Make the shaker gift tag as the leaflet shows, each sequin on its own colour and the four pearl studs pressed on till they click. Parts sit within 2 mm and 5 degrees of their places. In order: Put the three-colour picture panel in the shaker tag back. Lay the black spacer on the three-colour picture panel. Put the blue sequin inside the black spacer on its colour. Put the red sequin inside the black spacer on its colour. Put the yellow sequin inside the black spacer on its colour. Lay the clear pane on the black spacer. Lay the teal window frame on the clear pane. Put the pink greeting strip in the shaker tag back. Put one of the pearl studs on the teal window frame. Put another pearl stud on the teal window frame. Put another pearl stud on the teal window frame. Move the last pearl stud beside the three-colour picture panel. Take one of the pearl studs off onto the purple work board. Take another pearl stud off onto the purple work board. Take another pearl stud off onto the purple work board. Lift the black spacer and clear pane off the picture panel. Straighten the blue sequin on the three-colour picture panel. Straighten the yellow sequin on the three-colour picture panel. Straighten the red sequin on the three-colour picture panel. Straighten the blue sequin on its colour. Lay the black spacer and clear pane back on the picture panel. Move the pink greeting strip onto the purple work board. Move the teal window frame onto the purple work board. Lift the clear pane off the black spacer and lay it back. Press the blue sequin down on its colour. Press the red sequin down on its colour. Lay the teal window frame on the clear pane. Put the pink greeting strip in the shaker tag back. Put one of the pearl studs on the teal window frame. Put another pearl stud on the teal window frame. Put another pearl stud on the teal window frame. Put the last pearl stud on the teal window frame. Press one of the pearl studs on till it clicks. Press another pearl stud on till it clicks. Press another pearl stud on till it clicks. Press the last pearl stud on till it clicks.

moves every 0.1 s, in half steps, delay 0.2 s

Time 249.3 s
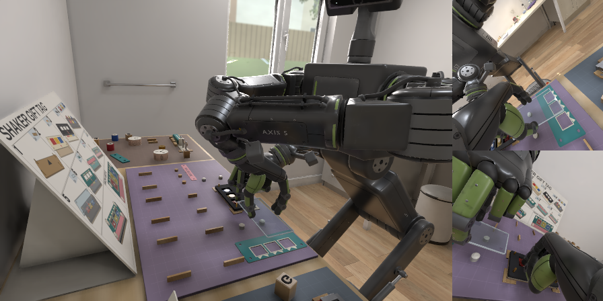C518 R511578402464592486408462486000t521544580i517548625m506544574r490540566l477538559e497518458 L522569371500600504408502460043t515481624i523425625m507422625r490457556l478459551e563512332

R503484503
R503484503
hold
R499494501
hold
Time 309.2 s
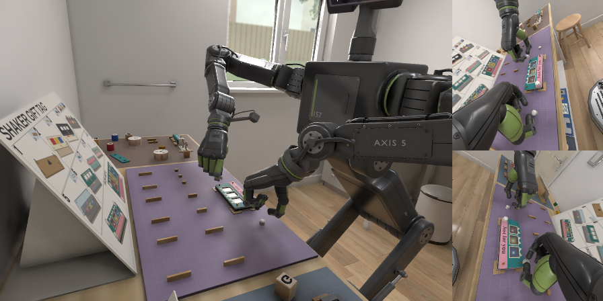C518 R497575420499600501489501401001t518534606i519557608m507544566r490542559l478541553e491493513 L523577379499600499580500440009t518470607i517436608m506456574r490460566l479461559e598511317

L501502501
hold
hold
hold
L500498503
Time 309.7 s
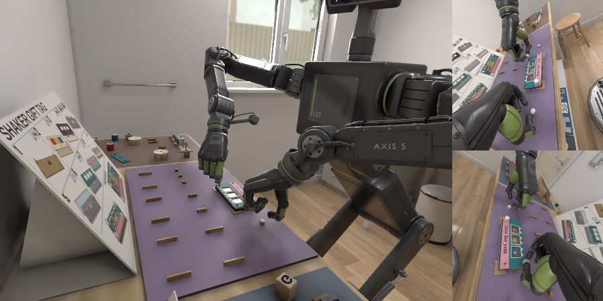C518 R497576420499600501490500401001t518534606i519557608m507544566r490542559l478541553e490494512 L523578379499600499580500440009t518470607i517436608m506456574r490460566l479461559e599511317

hold
R501502501
R504504501
R504506501
R503506500
R501506501
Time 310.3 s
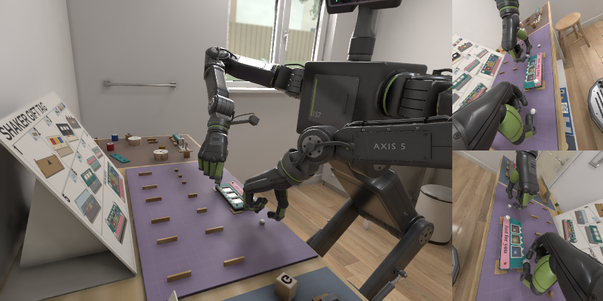C518 R497577420499600500489500401001t518534606i519557608m507544566r490542559l478541553e490494512 L523578379499600499580500440009t518470607i517436608m506456574r490460566l479461559e598511317

hold
R501500501
hold
hold
L501506501501500499500
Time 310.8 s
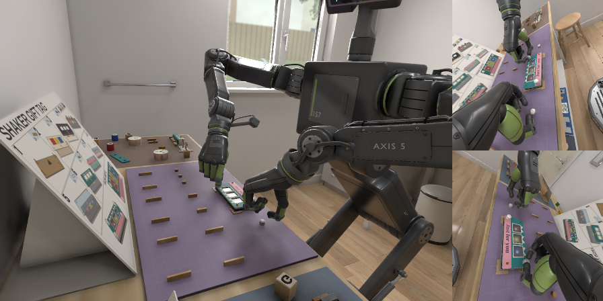C518 R497578420499600501490500401001t518534606i519557608m507544566r490542559l478541553e490496512 L523578379499600499580500440009t518470607i517436608m506456574r490460566l479461559e598511317

L503514503
L503518503499500499500
L501518501
R501500501 L501514501
R501502501 L501508501
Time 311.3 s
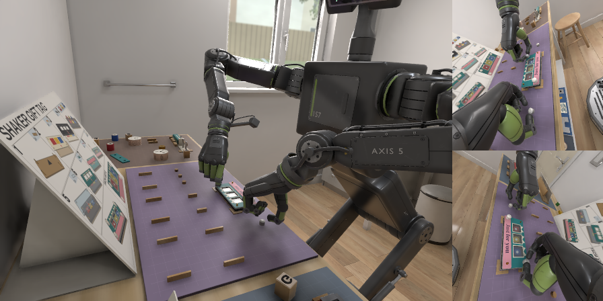C518 R497578420499600501490500401001t518534606i519557608m507544566r490542559l478541553e490496512 L523581379500600499580499440009t518470607i517436608m506456574r490460566l479461559e598513317

L501502501
hold
Rt500502499i500497499r500500501 Lt500495500i501506500
Rt500501500i500499500r500500501
Rt500499500i500501500r500500499 Li501506500
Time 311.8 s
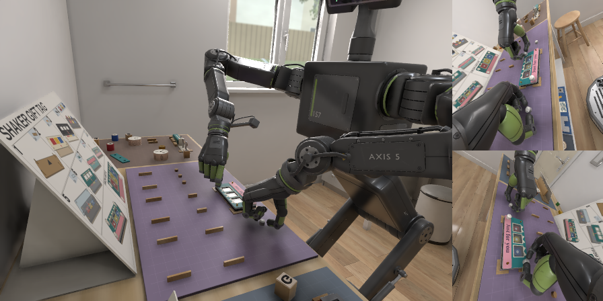C518 R497579420499600500490500401001t518534606i519557608m507544566r490542559l478541553e490496512 L523584379500600499580499440009t518470607i518436608m506456574r490460566l479461559e597514317

Rt500496501i500504500r500500499 Lt500498500i501506500
Rt500494500i500506500 Lt500501500i500501500
Rt500497500i499506500m500500503r500500502l500500502 Lt500501499i500502498
Rm500500505r500498503l500498503 Lt500498498i500503497m500500497r500500497l500500498
Rm500500506r500498504
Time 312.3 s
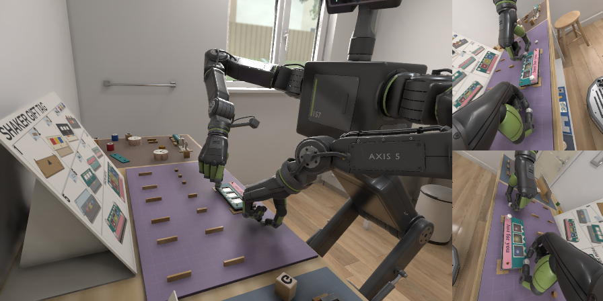C518 R497579420499600501490500401008t518529607i519561608m507544567r490541559l478541553e490496512 L523583379500600499580499440003t517467607i519442609m506456574r490460566l479461559e597514317

Rr500498503l501499503 Lt501496498i501504499m500500497r500500497l500500497
R501494501m500500503r500500502l501499502 L501496501m500500497r500500497
R501492501r500500502l501500502 L501492501t501495498i501506498m500500497l500500498
R501488501l500500502 L501486501t500494498i501507497m500500497r500500497l501499498
R501484501r500500502 L501482501t500493497m500500497r500500497l501499498e501488499
